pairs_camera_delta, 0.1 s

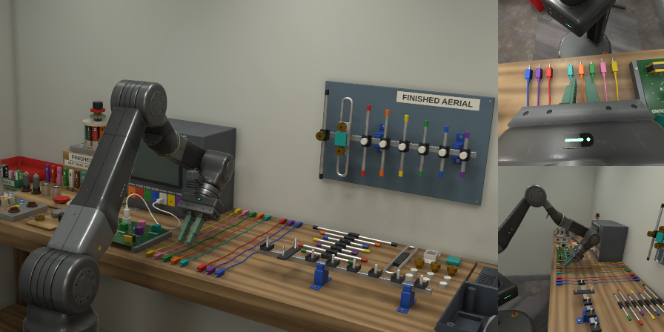R -163 189 1684, -36 85 -39, -87 -16 47, 17. Base. Camera 644, 4 -97 -24

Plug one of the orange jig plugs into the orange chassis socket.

position x=+0 y=+2 z=+0 rotation rx=+0.1 ry=+0.0 rz=+0.0 | base forward=+0 left=+0 turn_left=+0.0
